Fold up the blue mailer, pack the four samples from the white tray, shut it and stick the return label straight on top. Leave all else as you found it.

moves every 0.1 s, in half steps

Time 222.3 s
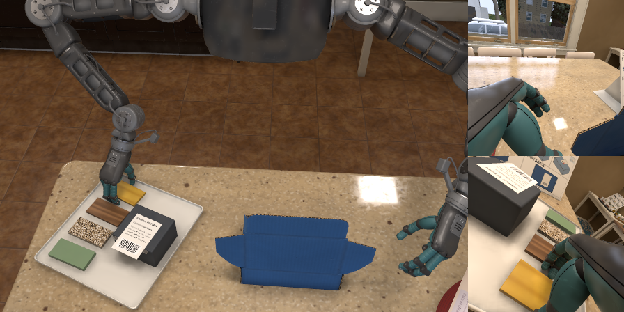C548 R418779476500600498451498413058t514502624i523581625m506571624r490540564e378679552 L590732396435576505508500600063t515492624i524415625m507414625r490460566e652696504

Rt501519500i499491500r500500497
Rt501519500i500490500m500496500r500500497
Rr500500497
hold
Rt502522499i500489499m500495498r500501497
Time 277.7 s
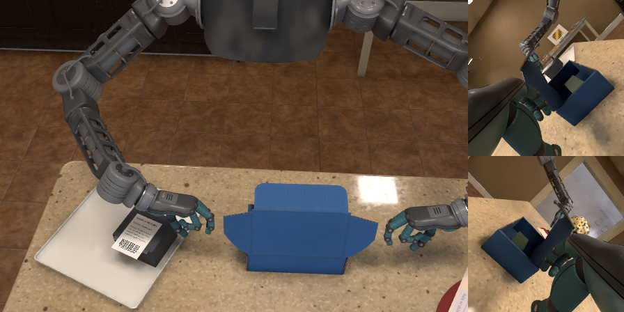C548 R475749423533592478594466500046t515516624i524578625m506578625r490540566e398709510 L597750414464592483593534486047t515484624i523422625m506422626r490460566e652691499

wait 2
R500500500
hold
L498500500
hold
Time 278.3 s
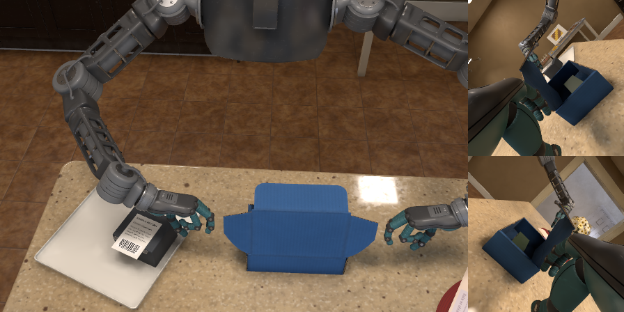C548 R475749423533592478594466500046t515516624i524578625m506578625r490540566e398709510 L597750414464592483593534487047t515484624i523422625m506422626r490460566e652691499

hold
hold
R519500492500498500500 L482498502502498500500
R535500485502496500500 L466498505502496500500
R541500486 L465498509
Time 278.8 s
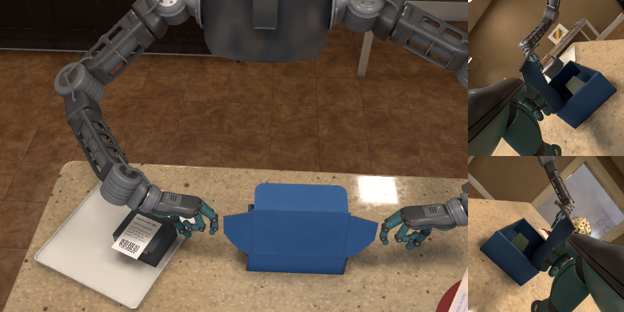C548 R479749422533592479594466501046t515516624i524578625m506578625r490540566e400709508 L594750414465592483593534488047t515484624i523422625m506422626r490460566e652691499

R532500495500498500500 L475502512
R525504510 L482504518
R520504516 L488504523
R514504523502500500500 L494504525502500500500
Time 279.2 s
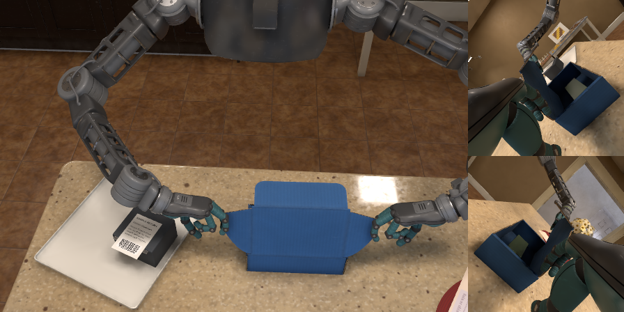C548 R484750423534592480594466502046t515516624i524578625m506577625r490540566e401710506 L590750417465592483594533489047t515484624i523422625m506423625r490460566e653690501

R514504525m500501501 L491506529
R519504528504500500500 L487506531504500500500
R521504528 L483506532504500500500m501498500
R516504521m501503501 L486504521
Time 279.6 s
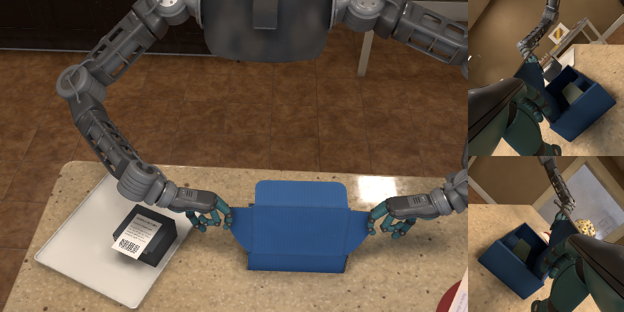C548 R487750428534592481594466501044t515516624i524577625m505575625r490540566e400710508 L588751423465592485594534490046t515484624i524422625m505425625r490460566e655689504

R509502509m501504501 L491502511502502500500i499500500m502496500
Ri499502501m502505501 Lm502495500
Rm502505500 Lm502494500
Ri498501500m502506500 Lm503493501
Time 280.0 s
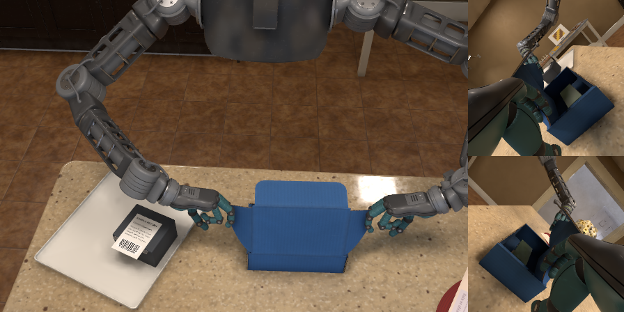C548 R488751429534592481594466501046t515516624i525579626m506575625r490540566e400710509 L587751424465592485593534490046t515484624i525422625m505425624r490460566e655689505

hold
Rm502507501 Li498501500m503493501
R511500505502498502500i498500500 L489500507m503492501
R523502514504498502500 L480502520502500500500i497502500m504492501
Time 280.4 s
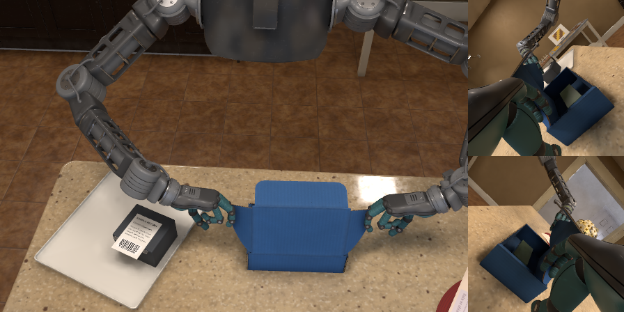C548 R488751430534593483594466501046t515516624i525579626m506576625r490540566e400710508 L587751425465592486593534490047t515484624i525421625m505425625r490460566e655689505

R540502520504498500500i498499500m503507501 L464502527504500500500m504491501
R552502517504498498500 L452502527504500502500i496503500
R555500511503498494500m501505500 L446502519505502506500
R555502503501498488500i501500500m500504500 L443504511503504510500i495504500m505492501
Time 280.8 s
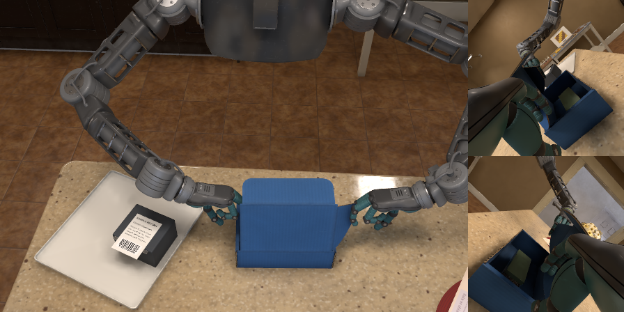C548 R498751433537592485593463502048t515516624i523577626m508581626r490540566e402712507 L578752430462592489593537492047t515484624i525421626m505423625r490460566e655689506

R554506499500498484500 L442506505501504514500
R550506493498498482500m499500500 L444506499500504518500
R537502490499498486500m498497500r500501501 L457504496499502514500
R520500494m498496500 L478502496499502508500
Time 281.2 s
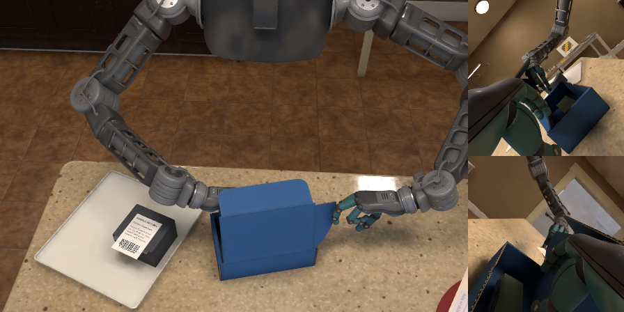C548 R507752432547587486588453503048t515516624i524577626m507581626r490540566e408717505 L569753429453588490588546490049t515484624i523422626m507420626r490460566e653694503

Rm499496499 Li497504499m503496500
Li498504499m502497499
Lm502498499
Lm502498500
Re491482493
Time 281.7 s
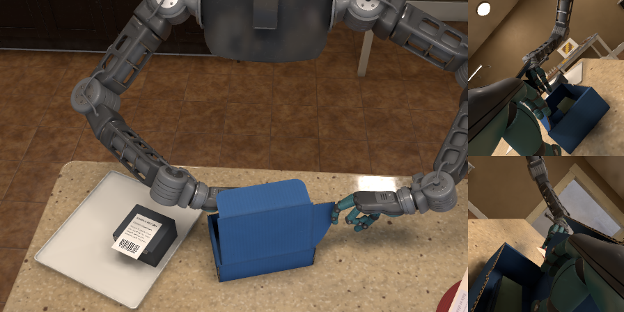C548 R508752432547587485588453503046t515516624i524577626m506578625r490540566e408718504 L568753429452587490588547490048t515484624i523422626m507420625r490460566e652694502

Re482458482 Lm501498500
Re480444476 Lm501499500
Rr500500499e482442476 Li499504499
Re486444475 Lm501499501
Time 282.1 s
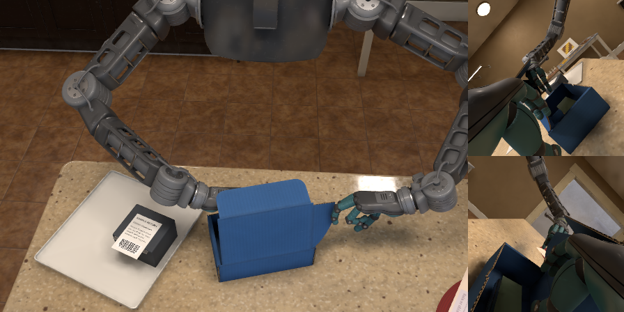C548 R508752432546587485588453503046t515516624i524577626m506578625r490540566e405708500 L568752429452587490588547490048t515484624i523422625m507421625r490460566e652694502

Re490444475 Lm501500501
Re494446476
Re496448478
Re500450478 Li500503500m501500500
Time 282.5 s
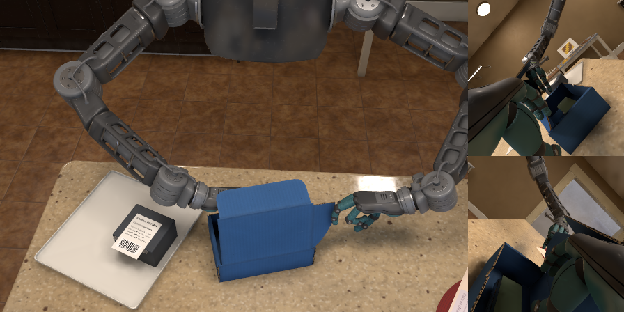C548 R508752432547587485588453503046t515516624i524577626m506578625r490540566e403698496 L568752429452587490588547490047t515484624i523423625m507421626r490460566e652694502

Re502448478
R500500500r500500501e504452480 Lm500501500
Re508456479 Li500499500
Re508456481 Li501497500
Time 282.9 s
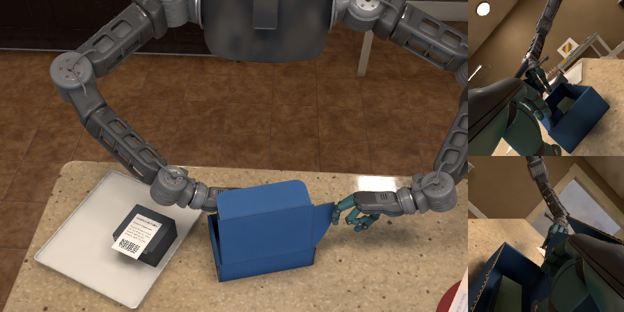C548 R507752432547587485588453503046t515516624i524577626m506578625r490540566e404688492 L568753429452587490588547490046t515484624i523425625m507422626r490460566e652694502

Re510454481
Re510456483 Lm500500499
R500500500e516456480
Re518458480
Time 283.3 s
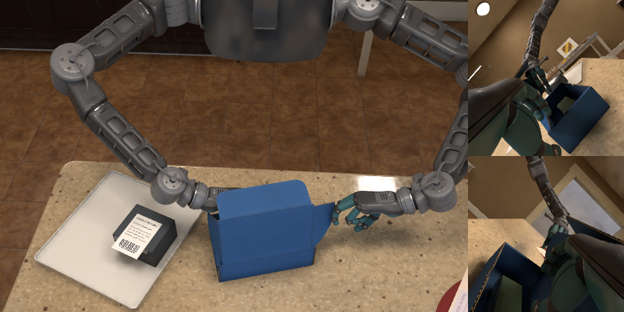C548 R507752432547587486588453503046t515516624i524577626m506578625r490540566e406679488 L568753429452587489588547490047t515484624i524423625m507423625r490460566e652694502

Re518458482 Le500498498
R498502502e519462484 Lm499499500e500502498
R496508520502504500500e502474498 L508500501e500500498
R492518543502508502500 L518500502
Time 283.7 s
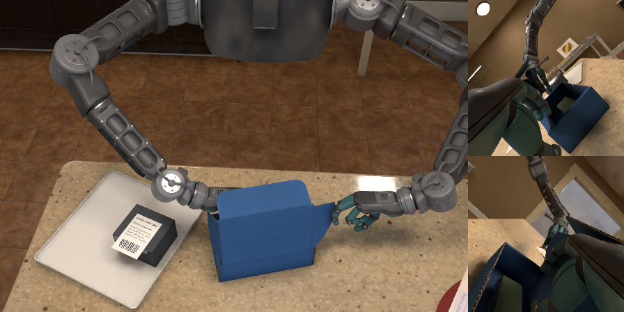C548 R507752433546587485588453502046t515516624i524577626m506578625r490540566e409672486 L569753429452587490588547490047t515484624i524423625m506422625r490460566e652694502

R491520553506518503500 L526500504
R492512547511528507500 L528500503
R493504535513536509500 L532498497502494500500
R493500529513538509500 L535496493506486501500
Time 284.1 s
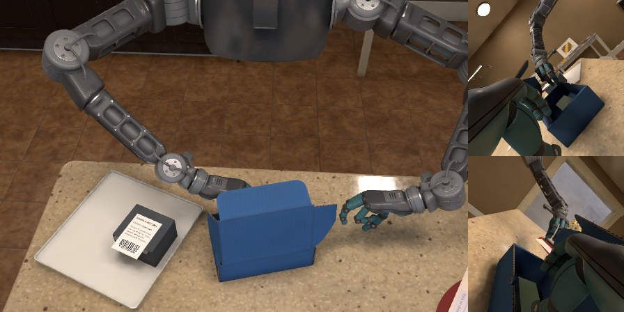C548 R505755442540590483589457484046t515516624i524577626m506578625r490540566e402673492 L574752430453587489588547491047t515484624i524423625m506422625r490460566e654692504

R494500527513538509500 L535496489508478501500
R496500522513536509500 L529494485510476501500
R500500516513536509500 L524492482510474501500
R499500512513536507500 L522492482510474501500
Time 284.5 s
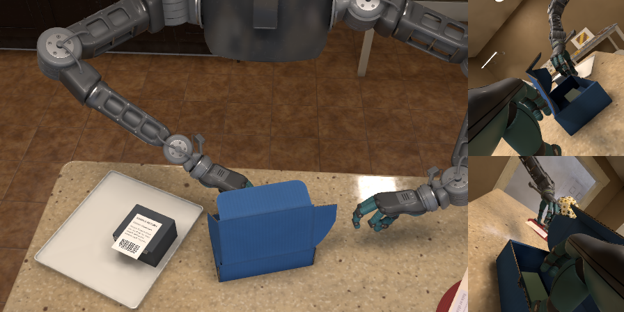C548 R504756446530594482584465458046t515516624i524577626m506578625r490540566e398675497 L580751427454588487588548508047t515484624i524423625m506422625r490460566e656690508

R501500510513536507500 L525494484510472503500
R499500508513538509500 L525494484510474503500
R501500506513538509500 L525494484510474501500
R502502504513536509500 L524492482510474501500
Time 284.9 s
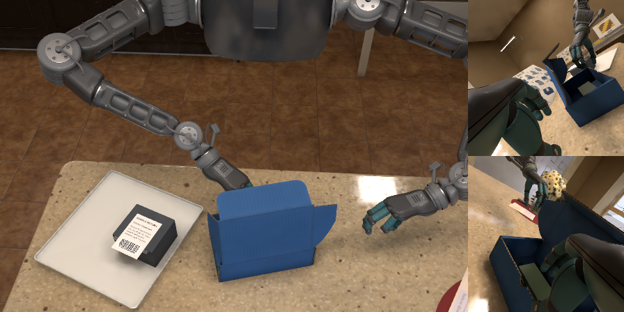C548 R503756448520597484571475435046t515516624i524577626m506578625r490540566e397680498 L585750423455588485584547528047t515484624i524423625m506422625r490460566e658688511

R502504502513536509500 L525494484510472501500
R502502502513536509500 L525494484508472503500
R502502502513536509500 L523494484508474503500
R502502502511538509500 L525494484510474501500
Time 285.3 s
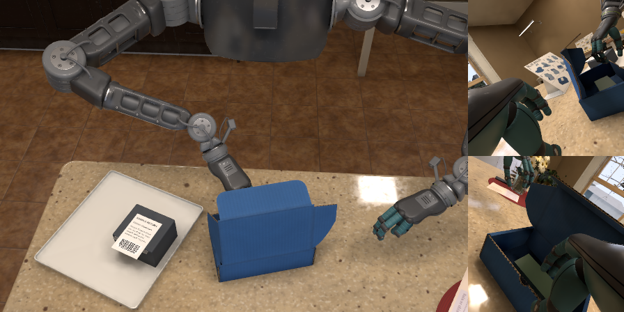C548 R503756449511599490553485417046t515516624i524577626m506578625r490540566e400683494 L590749420456588483576546546047t515484624i524423625m506422625r490460566e659685514

R502502500511538509500 L524492482510474501500
R502502500513536509500 L524492482510474501500
R502502500513536511500 L525494484510474501500
R502502502513536511500 L523494484510474501500
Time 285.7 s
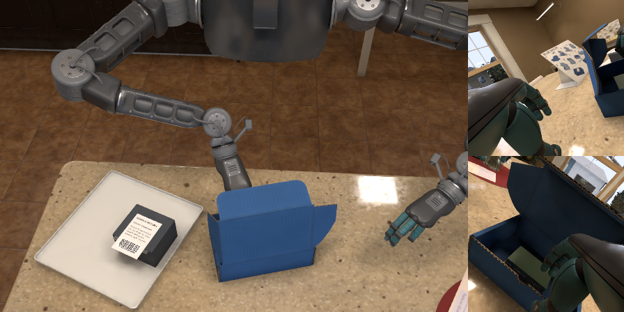C548 R503757449503600496531495405046t515516624i524577626m506578625r490540566e407686489 L595748416459589482566543562047t515484624i524423625m506422625r490460566e660683516

R502502502509526507500e530500475 L517496488506482501500
hold
hold
hold
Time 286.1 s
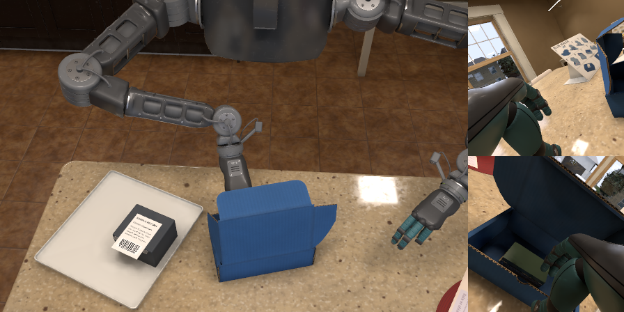C548 R503757449500600500519500402046t515516624i524577626m506578625r490540566e410686486 L598747415460590481560541568047t515484624i524423625m506422625r490460566e661682517

hold
hold
R500516500t500503500i500496500m500497500
R500532498t500504500i500495500m500495500
